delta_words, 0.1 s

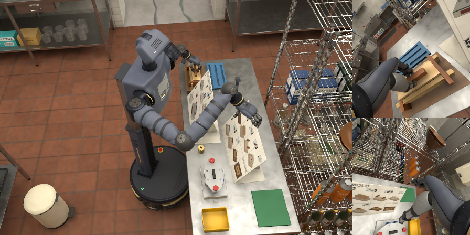R 296 1270 947, 0 100 0, 94 0 -35, 96, tips 15 -12 123, 21 106 124, 4 106 125, -13 107 122, -28 104 102. L 62 1646 1688, -3 100 0, -100 -3 -1, 13, tips 15 -36 125, 22 -65 128, 3 -64 127, -10 -40 66, -21 -39 59. Base. Camera 1758, -4 79 61, 100 5 0

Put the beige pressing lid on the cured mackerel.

R right 0 L right 1 down 2 near 3 tipright 1 close 13t501485495i500505498m501508497r500500500l500500500 B500500500
